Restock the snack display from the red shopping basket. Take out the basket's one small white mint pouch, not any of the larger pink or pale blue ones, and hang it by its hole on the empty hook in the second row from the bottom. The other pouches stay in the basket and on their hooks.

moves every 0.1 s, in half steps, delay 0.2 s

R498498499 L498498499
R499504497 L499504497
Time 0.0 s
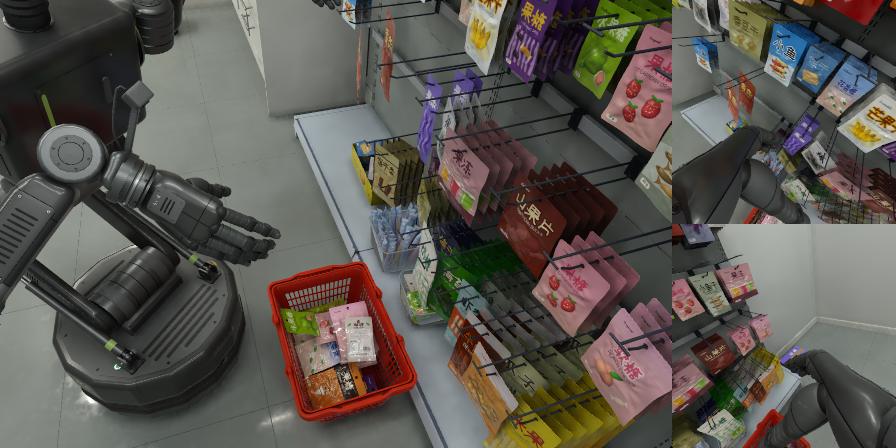C547 R465615368554567551566504425096t515488623i521606624m504606625r487607622l472604602e376620309 L493588501561561449459469414096t515512623i521394624m504394625r487393622l472396602e412581562

R501520498e506520496 L501518498e485498494
R501538498502500501500e514542493 L501534496502500501500e477506488
R501556498501500503500e520558488 L503550497501500503500e472518484
R501560496e517562490 L504556495e470528484
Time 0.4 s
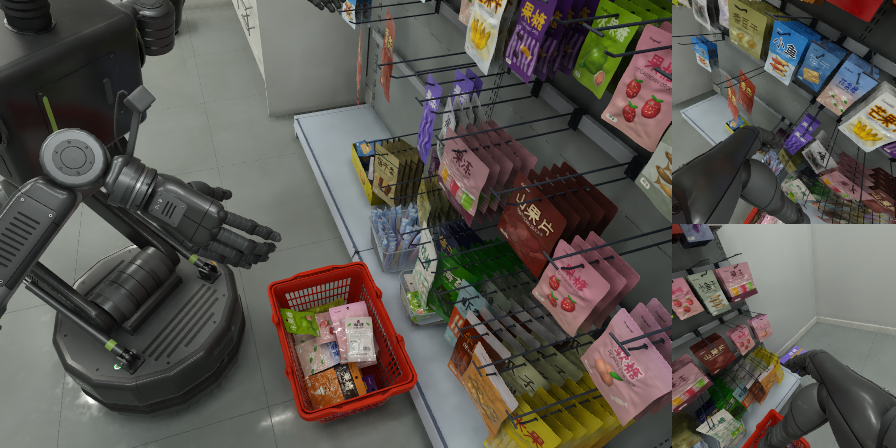C547 R465619368554567551566504425096t515488623i521606624m504606625r487607622l472604602e376624309 L493592500561562450459470414096t515512623i521394624m504394625r487393622l472396602e410581561

R501554498e519560490 L501552498500500500500e474534483
R498546499e521556489 L496546499e479540483
R498540499502500501500e524552488 L496540499e483546483
R498542499e526554489 L498542499e483548483
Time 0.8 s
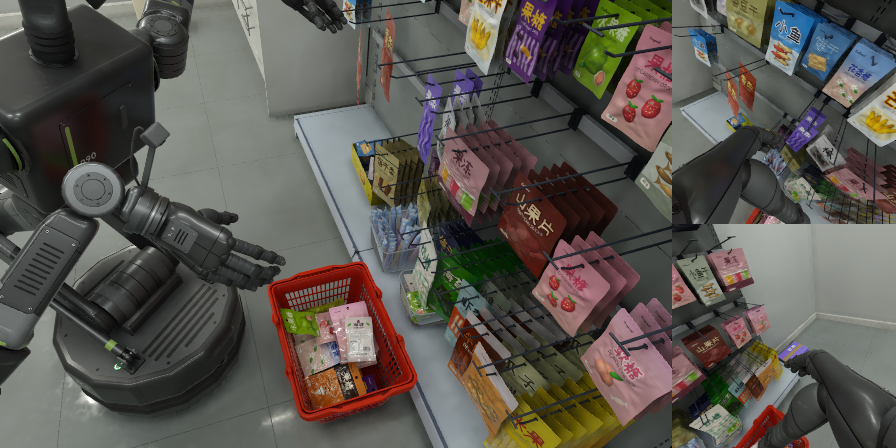C547 R465630367554567551566505425096t515488623i521606624m504606625r487607622l472604602e379633307 L494602500560562450460470414096t515512623i521394624m504394625r487393622l472396602e406585559

R498540499e528554487 L498540499e484552481
R497538501e533552487 L497536501e484556481
R496538500e535552487 L495538502e484562479
R496534501499500497500e537550486 L493536502e484564479
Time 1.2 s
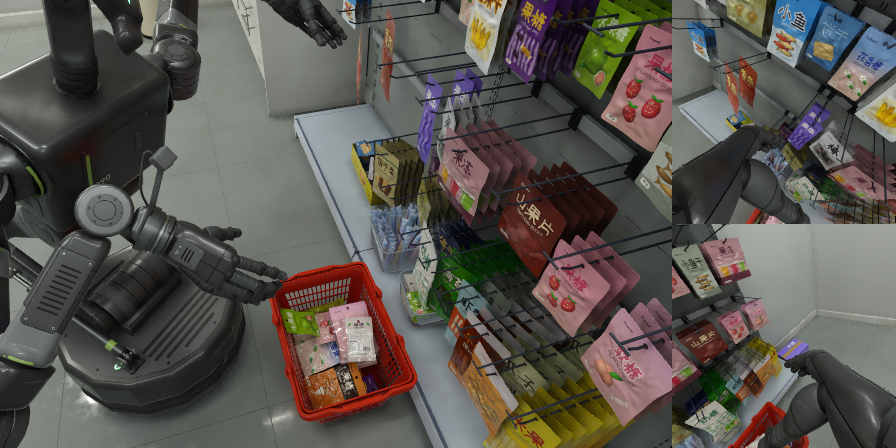C547 R465640367553567552566506425096t515488623i521606624m504606625r487607622l472604602e386646304 L494612500560562450459470414096t515512623i521394624m504394625r487393622l472396602e401598554

R495522502e545542487 L493524502499500497500e487564478
R495504502499500497500e536520489 L490508503e488546485
R495494502 L492496504
R496488501499500497500
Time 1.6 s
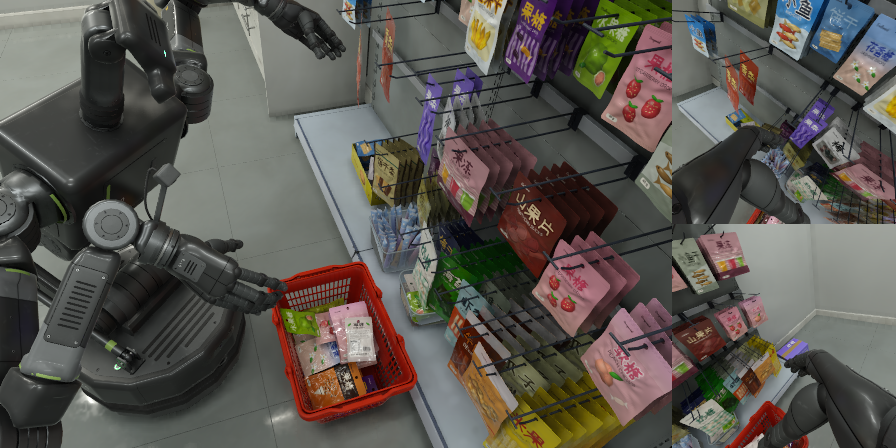C547 R465645367554567551566505425096t515488623i521606624m504606625r487607622l472604602e394654302 L494618500561562450459470414096t515512623i521394624m504394625r487393622l472396602e398610551

hold
hold
hold
L509520492491500508500t500497501i500503501m500503500r500503500l500502501e525512508
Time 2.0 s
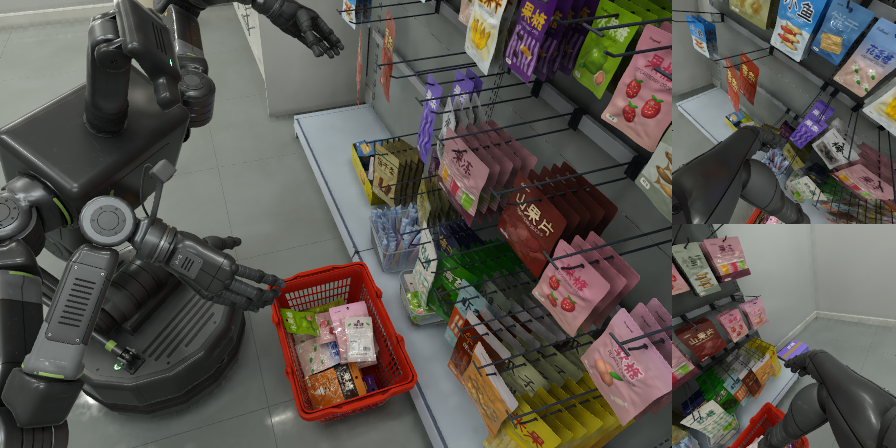C547 R464644368555567551566504425096t515488623i521606624m504606625r487607622l472604602e394653302 L493617501561561449459469414096t515512623i521394624m504394625r487393622l472396602e398610551

L518542485480500514500t500492501i500508501m500509500r500509500l500506503e540518514
L532570473468500525500t500488501i500511501m500512500r500512500l500508504
L539588467460500531500t500488500i500512500m500512500r500512500
L539602465454496535500t500489500i500511500m500512500r500512500l500504502
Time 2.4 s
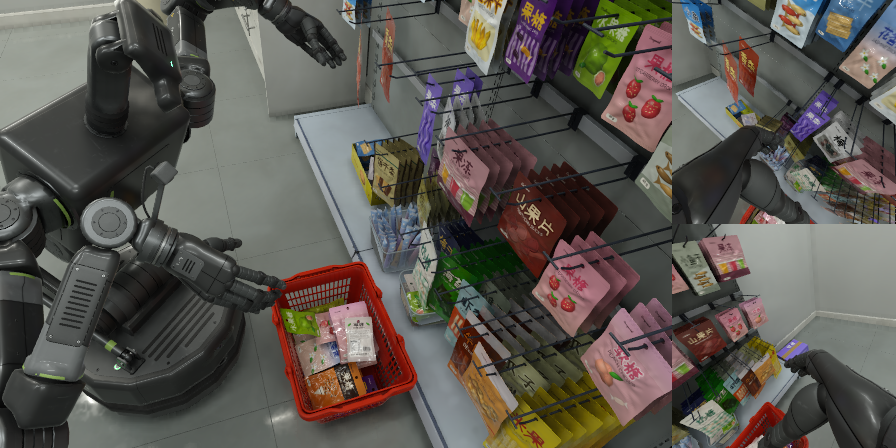C547 R465644367555567551566504425096t515488623i521606624m504606625r487607622l472604602e394653301 L496625497555560442462456418087t515504625i521402626m504402625r488401622l472401605e404612552

L535604465454492535500t500488500i500511500m500512500r500512500l501507503
L531602466455488533500t500487500i500512500m500512500r500512500l501512503
L527604465455486533500t500493500i500502500m500501500r500505500
L522606465455484533500t501480497i500509499m500504499r500504500l500509501
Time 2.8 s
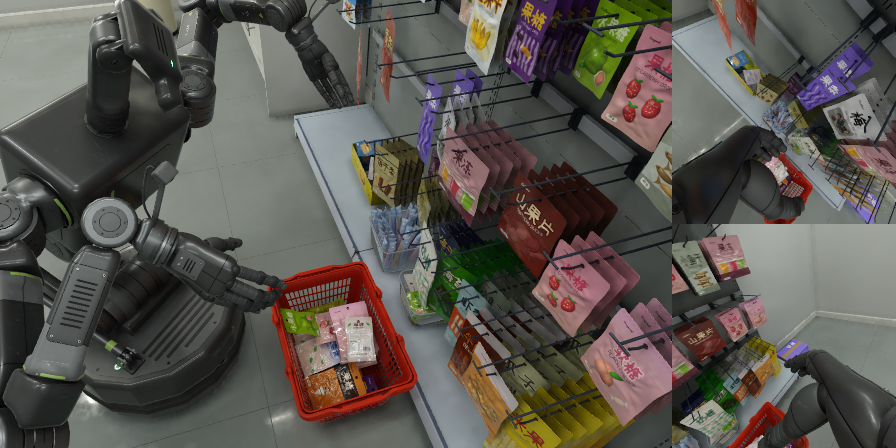C547 R465644367555567551566504425096t515488623i521606624m504606625r487607622l472604602e394653301 L504645490545551426480426436059t515490624i521416626m504416625r488416622l473409609e414615554

L520606467455480533500t500499500i500503500m500503500r500502500l500502500
L516606465456478529500t500490499i500508499m500506499l500503500e544520502
L512606464456476529500t499507501i500499500m500502500e546524501
L511608462458472530500r500501500e553524499
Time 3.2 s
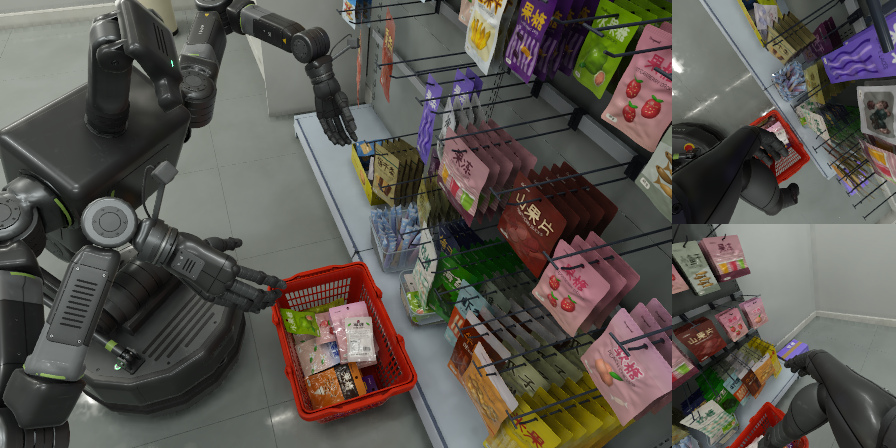C547 R465644367555567551566504425096t515488623i521606624m504606625r487607622l472604602e394653301 L508663484544538419502409459043t516480624i521422625m504420625r488420622l473417610e420617555

L511610462460470531500m500500501
L512614458461468529500
R498500499 L513614456463466528500
L512616453468462527500
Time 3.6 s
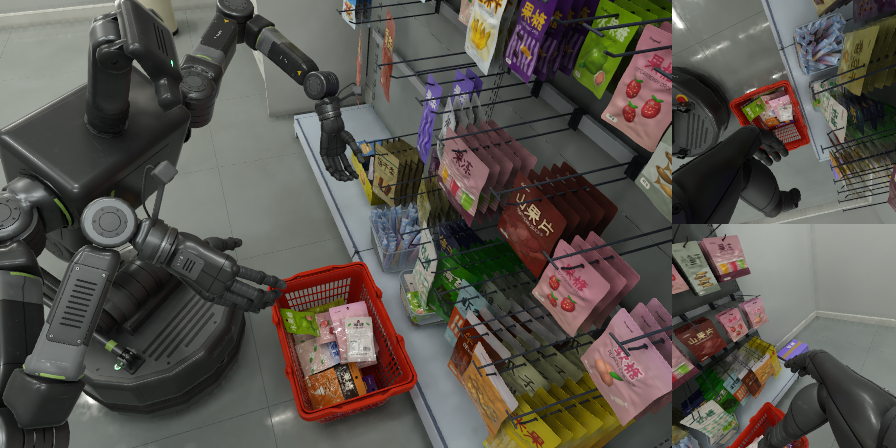C547 R465644368555567551566504425096t515488623i521606624m504606625r487607622l472604602e394653301 L511685476554523419526404490048t515484624i521422625m504421625r488421622l473419610e430621554

L511616449469460528500
L512616445474458527500
L513610443476458526500
L508590452482466521500
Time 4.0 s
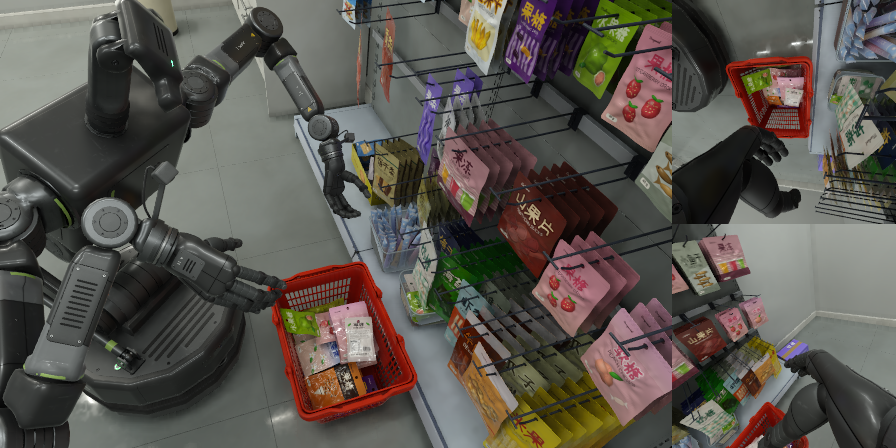C547 R465644368555567551566504425096t515488623i521606624m504606625r487607622l472604602e394653301 L515712465572518433544413524048t515485624i521421625m504422626r488421622l473419610e452632549

L506568464490472516500
L506554470495478513500
L507552468495478513500
L507570456494472519500
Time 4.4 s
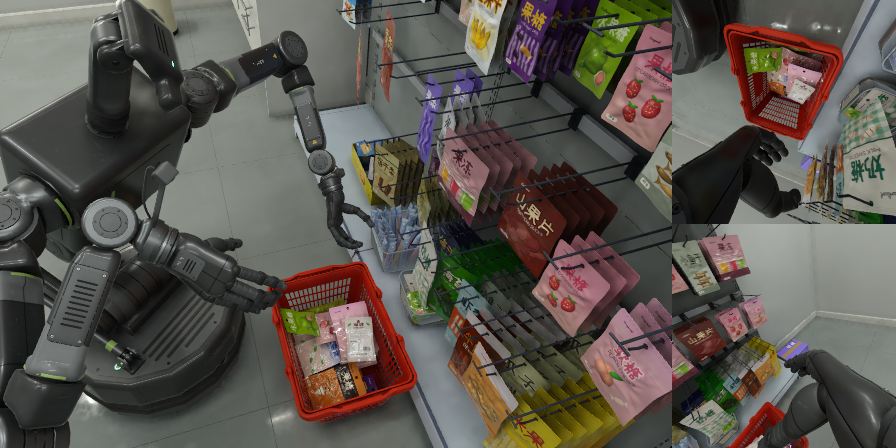C547 R465644367555567551566504425096t515488623i521606624m504606625r487607622l472604602e394653301 L517726458582521446547421540048t515485624i521421625m504422626r488421622l473419610e463640542

L511590443492462523500e573562417
L512602428495454528500
L511604424496452530500
L508602420500452532500
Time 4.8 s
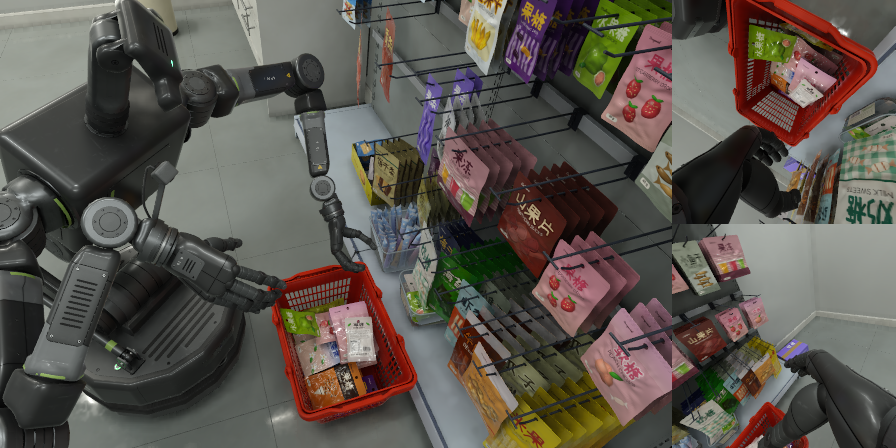C547 R465644368555567551566504425096t515488623i521606624m504606625r487607622l472604602e394653302 L520742449588530463547430554048t515485624i521421625m504422626r488421622l473419610e474649531

L506596422502452532500
L504590421505450534500
L501586422505450535500
L499576423505452534500
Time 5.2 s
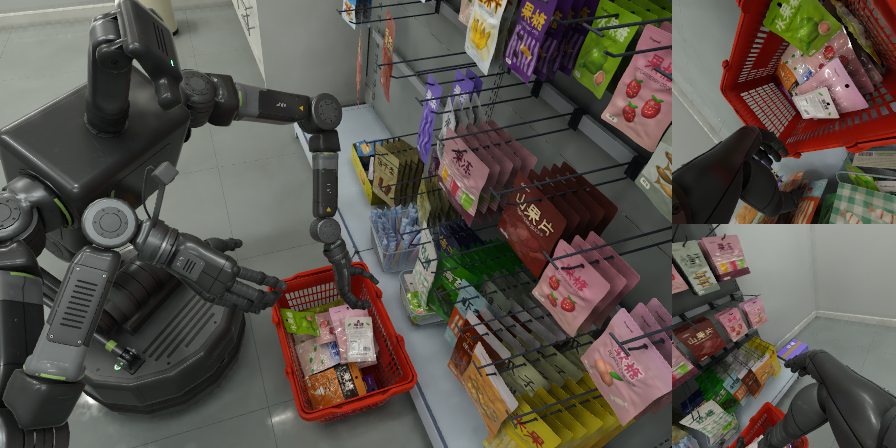C547 R465644367555567551566504425096t515488623i521606624m504606625r487607622l472604602e394653302 L522766433585552497539440570048t515485624i521421625m504422626r488421622l473419610e487666501

L494568426507452534500e509530357
L490560429507452534500e499524356
L490554431508450532500e481528365
L487540445505456527500e470532397
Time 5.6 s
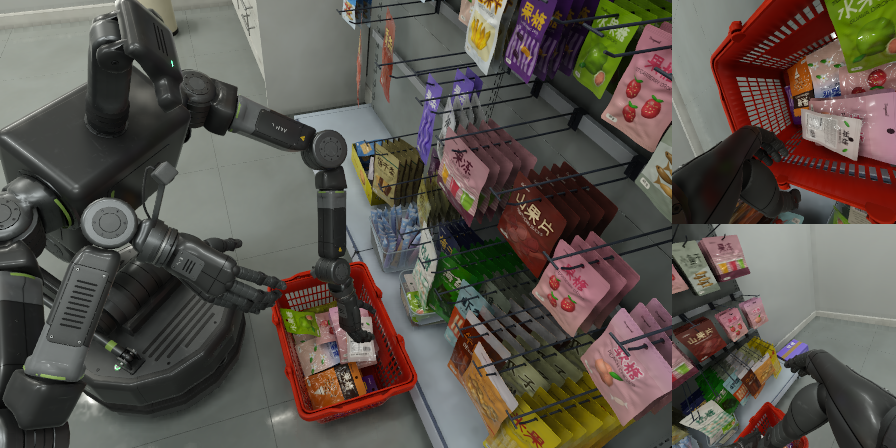C547 R465644367555567551566504425096t515488623i521606624m504606625r487607622l472604602e394653302 L521780421570567523529444577048t515485624i521421625m504422626r488421622l473419610e489672481

L484528459505466523500
L489514477502480513500
L493504489
L496500501499498502500
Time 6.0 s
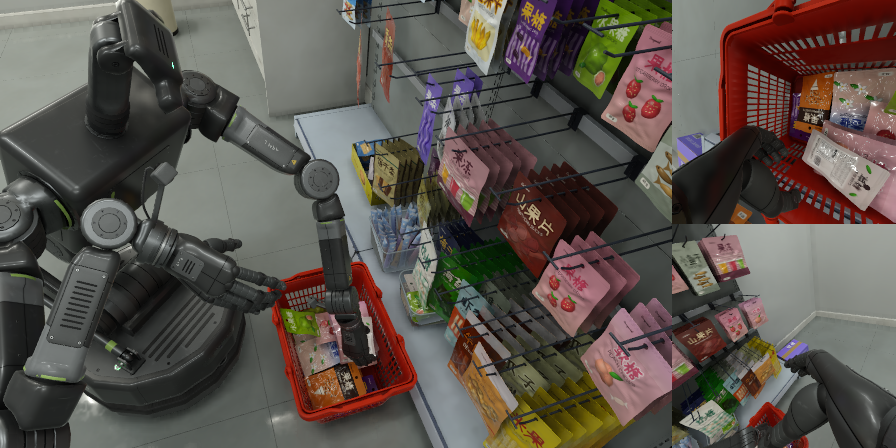C547 R465644367555566551566504425096t515488623i521606624m504606625r487607622l472604602e394653301 L518788411548577542517444581048t515485624i521421625m504422626r488421622l473419610e484678457

hold
hold
hold
hold
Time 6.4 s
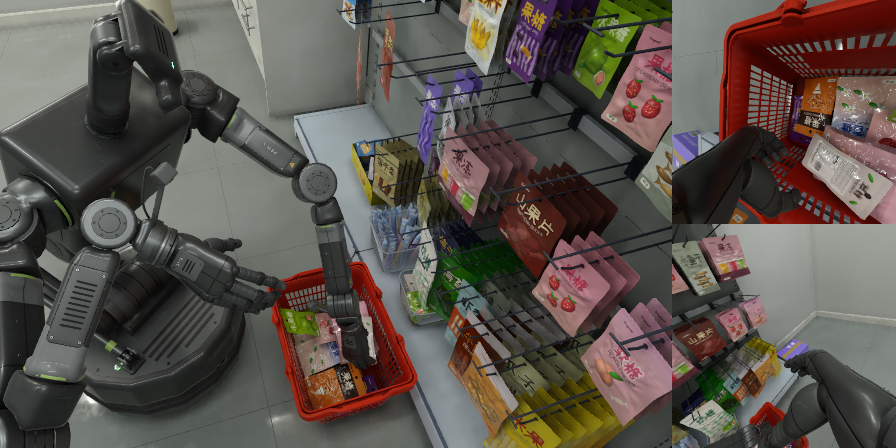C547 R465644367555566551566504425096t515488623i521606624m504606625r487607622l472604602e394653301 L518789411547577543517445582048t515485624i521421625m504422626r488421622l473419610e484678457

hold
L497494501
hold
L499494502
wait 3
L495512502499502497500t500502500i500498500m500498500r500498500l500498500
